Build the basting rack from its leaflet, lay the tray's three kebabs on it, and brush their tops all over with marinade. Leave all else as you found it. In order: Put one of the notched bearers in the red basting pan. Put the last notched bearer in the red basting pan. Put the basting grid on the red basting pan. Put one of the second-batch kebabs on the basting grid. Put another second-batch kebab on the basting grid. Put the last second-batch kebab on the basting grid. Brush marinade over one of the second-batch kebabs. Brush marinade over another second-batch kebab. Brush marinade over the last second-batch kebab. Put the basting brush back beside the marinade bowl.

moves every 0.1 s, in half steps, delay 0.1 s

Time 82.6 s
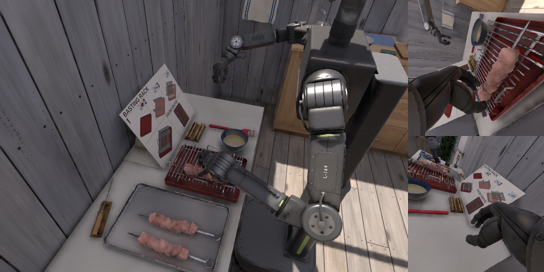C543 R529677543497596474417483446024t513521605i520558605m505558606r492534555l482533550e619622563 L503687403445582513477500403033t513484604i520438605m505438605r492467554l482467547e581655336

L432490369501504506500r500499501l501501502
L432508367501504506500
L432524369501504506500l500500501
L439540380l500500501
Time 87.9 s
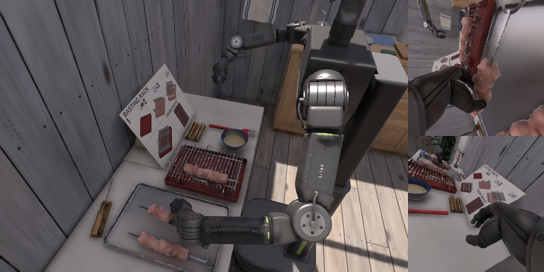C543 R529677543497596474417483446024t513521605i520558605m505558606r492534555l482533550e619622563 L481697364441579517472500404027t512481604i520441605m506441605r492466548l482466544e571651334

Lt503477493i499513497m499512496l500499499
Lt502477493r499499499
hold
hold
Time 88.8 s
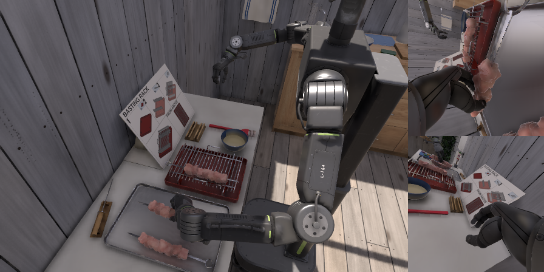C543 R528677542497596474417483446024t513521605i520558605m505558606r492534555l482533550e619622563 L483695367441579517472500404026t513481605i520442605m505442605r491465547l482465543e573651333

L545476591
L550474600502500502500e532506501
L554472605
L553472607
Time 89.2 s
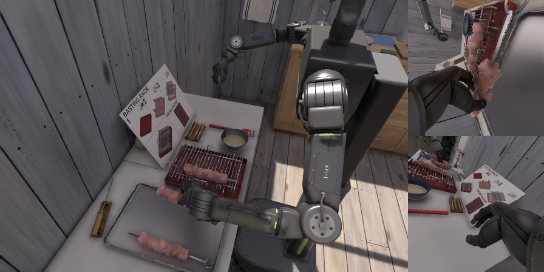C543 R529677543497596474417483446024t513521605i520558605m505558606r492534555l482533550e619622563 L490691382440578517472499404026t512481605i520442605m505442605r491465547l482465543e578652334

L553472607
L553472607502500502500
L553472609504500503500
L555472609
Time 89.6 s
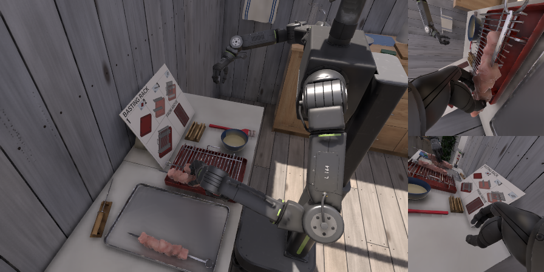C543 R529677543497596474417483446024t513521605i520558605m505558606r492534555l482533550e619622563 L498687399440578517472499404026t512481605i520442605m505442605r491465547l482465543e581654335

L553472607e503534537
L552472604e501540547
L547480596502500502500
L543492583
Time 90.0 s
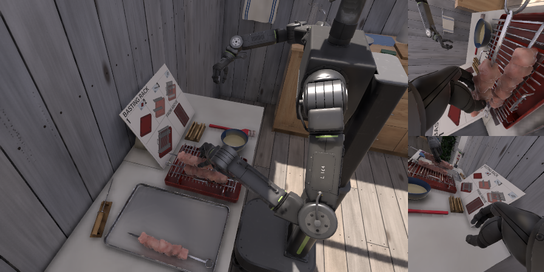C543 R529677543497596474417483446024t513521605i520558605m505558606r492534555l482533550e619622563 L506684416439578517472500404026t512481605i520442605m505442605r491465547l482465543e581660342

L530502559
L521508535
L512508516
hold
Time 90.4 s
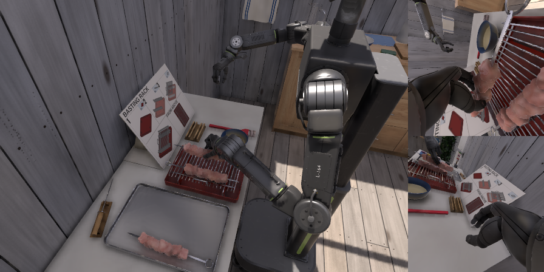C543 R529677543497596474417483446024t513521605i520558605m505558606r492534555l482533550e619622563 L510685424439577517473500404026t512481605i520442605m505442605r491465547l482465543e582664347

hold
hold
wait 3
L500504498
L500512498
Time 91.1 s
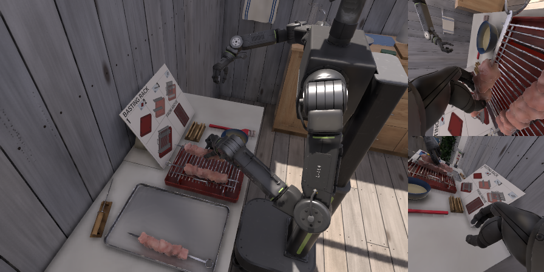C543 R529677543497596474417483446024t513521605i520558605m505558606r492534555l482533550e619622563 L510685425439577518472500404026t512481605i520442605m505442605r491465547l482465543e582664347

L503526496
L503536496
L503542496
L503544496e517506509
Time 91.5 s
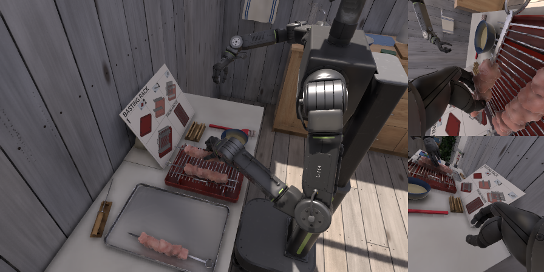C543 R529677543497596474417483446024t513521605i520558605m505558606r492534555l482533550e619622563 L510689424439577518472500404026t512481605i520442605m505442605r491465547l482465543e584664347

L503544496e515508508
L505542497m500510497r500499500e513506508
L502532498e507504505
L502522498e506502503
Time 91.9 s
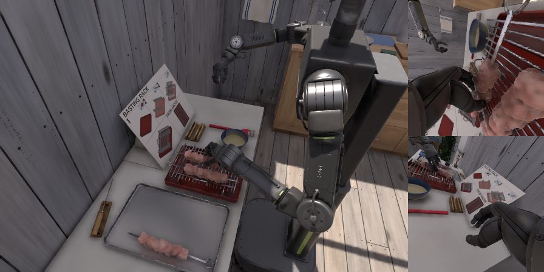C543 R529677543497596474417483446024t513521605i520558605m505558606r492534555l482533550e619622563 L510697424439577518472500404026t512481605i520442605m505442605r491464547l482465543e586665348

L502514498e504502503
Le502502500
hold
L502500498500498500500
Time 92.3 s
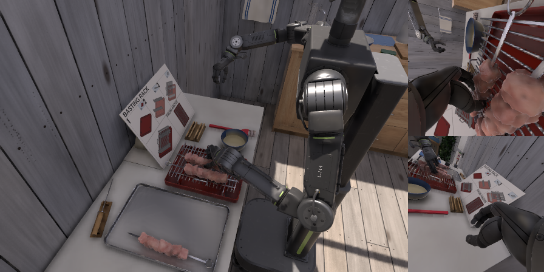C543 R529677543497596474417483446024t513521605i520558605m505558606r492534555l482533550e619622563 L510699424439577518472500404027t512481605i520442605m505442605r491464547l482465543e586665348

hold
hold
hold
L500502498t503482495i499509498m500508497
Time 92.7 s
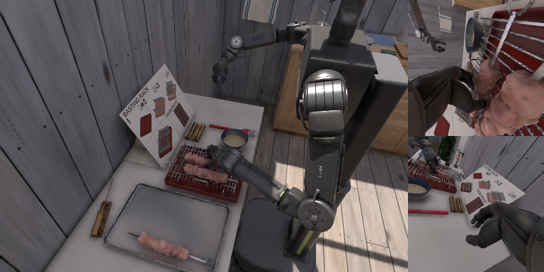C543 R529677543497596474417483446024t513521605i520558605m505558606r492534555l482533550e619622563 L510699424439577517473500404026t512481605i520442605m505441605r491464547l482465543e586665348

Lt501494499i500503499m500503499
Lt500501500i500499500m500499500
Lt500501500
Lt500501500i500498500m500498500
Lt500501500i500498500m500498500
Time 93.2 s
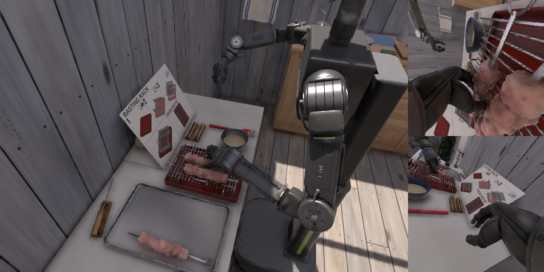C543 R529677543497596474417483446024t513521605i520558605m505558606r492534555l482533550e619622563 L510699424439577517473500404033t511484605i520439605m506439605r491464547l482465543e586665348

Lt500502500i500497500m500497500
Lm500497500
L502496498m500499500
L502488498t501500500r500502502l500501503
L501476496t501499500m500501500r500501503
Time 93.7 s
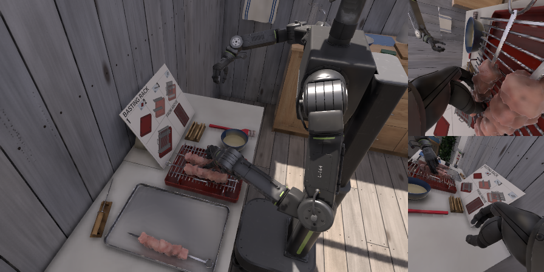C543 R529677543497596474417483446024t513521605i520558605m505558606r492534555l482533550e619622563 L510699424439577517473500404036t512486605i520437606m506437605r491464548l482465543e586665348

L497454492r500501506l500501505
L493438481r500501504
L482432455500502500500t500499500r500501504
L470436427l500500501e476458446
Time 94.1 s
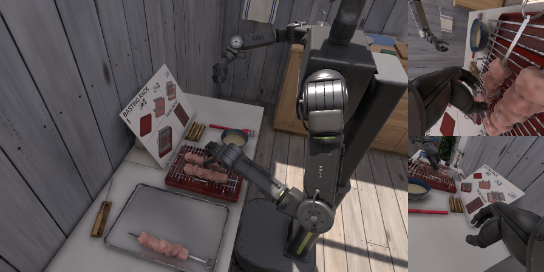C543 R529677543497596474417483446024t513521605i520558605m505558606r492534555l482533550e619622563 L509690421439577517473500404035t512485605i520437606m506437605r492466553l482466548e584663345

R501498496 L456448399r500500502l500500501e477446436
L449460379500502500500e483442435
Re496494501 L444472369500504498500l501500501e486442441
L441480364
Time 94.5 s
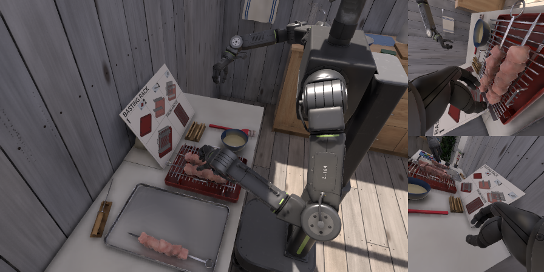C543 R529677542497596474417483446024t513521605i520558605m505558606r492534555l482533550e619622563 L502683404439577518471500404034t512484605i520437606m506437605r492466555l482467549e581654335

R502498500500500500500 L441486362
L439490362500502500500l500501501
L441496362498502500500
L441502362498502500500
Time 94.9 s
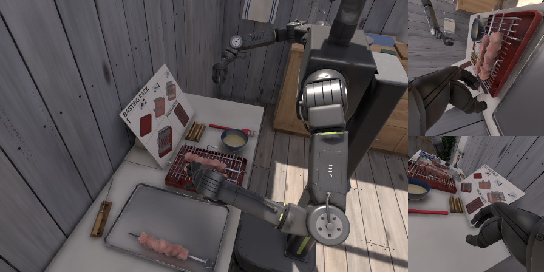C543 R529677543497596474417483446024t513521605i520558605m505558606r492534555l482533550e619621563 L492682382440578519470501405034t512484605i520437606m506437605r492466555l482467550e578648330

L441510362498502500500
L441516362e450466483
L443526366498502498500e440454479
L446536371e430446480
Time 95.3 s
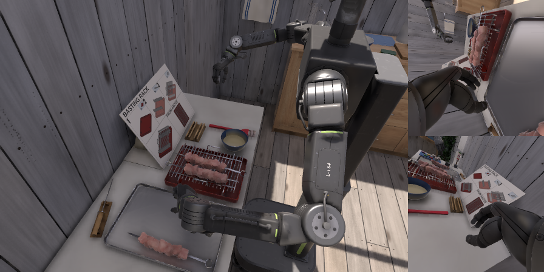C543 R529677543497596474417483446024t513521605i520558605m505558606r492534555l482533550e619621563 L482684361441578521468501405034t512484605i520437606m506437605r492466555l482467550e571643327

L454548388e430458492
L465556408e438484509
L478552440e455500516
L490542468
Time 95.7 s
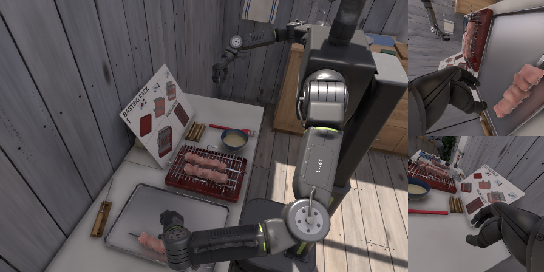C543 R528677542497596474417483446024t513521605i520558605m505558606r492534555l482533550e619621563 L475692345442578521468501405034t512484605i520437606m506437605r492466555l482467550e561639327

L498526488
L503514496498500500500
L502504498
hold
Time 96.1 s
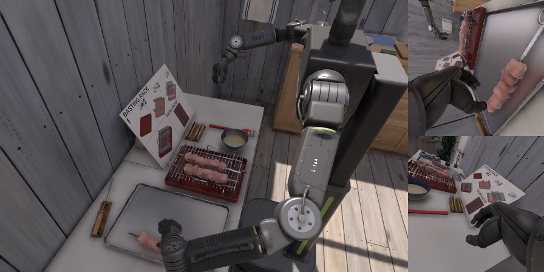C543 R529677542497596474417483446024t513521605i520558605m505558606r492534555l482533550e619621563 L475695344442579520468500405034t512484605i520437606m506437605r492466555l482467550e560640328

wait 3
L502504500t500505500i500495500m500495500
L504512499t500506500i500494500m500493500
L504526499500502500500
L504536499
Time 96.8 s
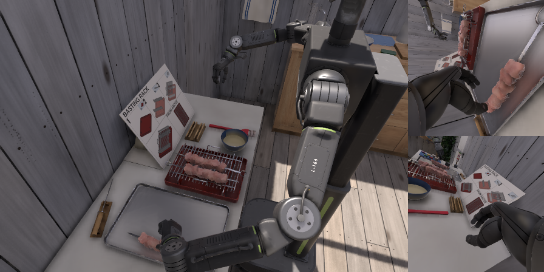C543 R529677542497596474417483446024t513521605i520558605m505558606r492534555l482533550e619621563 L475697344442579520468500405045t512489605i520432606m506431605r492466555l482467550e559641329

L504546501498502500500
L504550501
L504550501
L502548500
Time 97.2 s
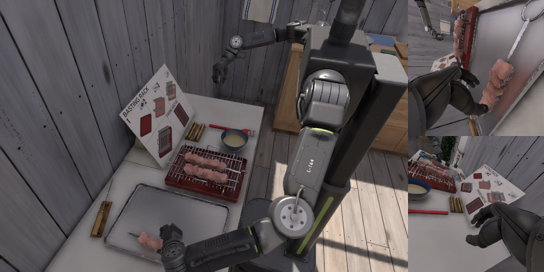C543 R528677542497596474417483446024t513521605i520558605m505558606r492534555l482533550e619621563 L475705344442579520467500406046t512490605i520431606m506431605r492466555l482467550e557644333

L502540500
L502528500
L502516498
hold
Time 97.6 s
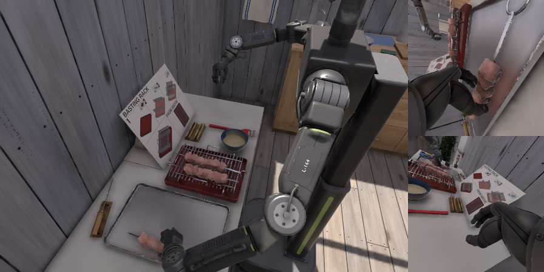C543 R528677542497596474417483446024t513521605i520558605m505558606r492534555l482533550e619621563 L475710344442579520467500406046t512490605i520431605m506431605r492466555l482467550e554646336

hold
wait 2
Lt501493500i500506500m500506500
Lt501487500i500511500m500511500
Li500512500m500512500
